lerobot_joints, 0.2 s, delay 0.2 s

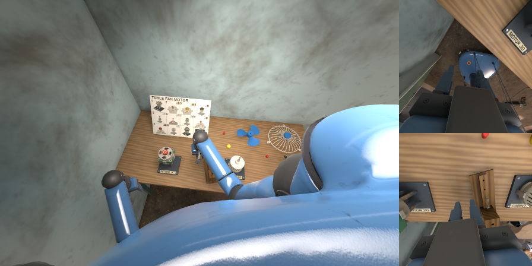R joints -10 0 97 0 -97 27, 432 -154 924, 0 1 -100, -29 -96 -1, 22. L joints 6 -12 113 0 -101 -5, 358 243 949, 0 0 -100, 2 -100 0, 52. Torso joints 845. Base. Camera 95 -24 1757, 50 -19 -84, -35 -94 0
{"right_j1.pos": -9.8, "right_j2.pos": 0.1, "right_j3.pos": 96.7, "right_j4.pos": 0.4, "right_j5.pos": -96.8, "right_j6.pos": 26.8, "right_grip.pos": 23, "left_j1.pos": 5.7, "left_j2.pos": -12.0, "left_j3.pos": 113.2, "left_j4.pos": 0.1, "left_j5.pos": -101.4, "left_j6.pos": -4.7, "left_grip.pos": 56, "t1.pos": 845.0, "forward.pos": 0.0, "left.pos": 0.0, "turn_left.pos": 0.0}

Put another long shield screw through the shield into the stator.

{"right_j1.pos": -2.3, "right_j2.pos": -5.8, "right_j3.pos": 96.8, "right_j4.pos": 0.0, "right_j5.pos": -90.9, "right_j6.pos": 1.2, "right_grip.pos": 23, "left_j1.pos": 5.7, "left_j2.pos": -11.9, "left_j3.pos": 113.1, "left_j4.pos": 0.1, "left_j5.pos": -101.3, "left_j6.pos": -4.8, "left_grip.pos": 56, "t1.pos": 845.0, "forward.pos": 0.1, "left.pos": 0.1, "turn_left.pos": 0.0}
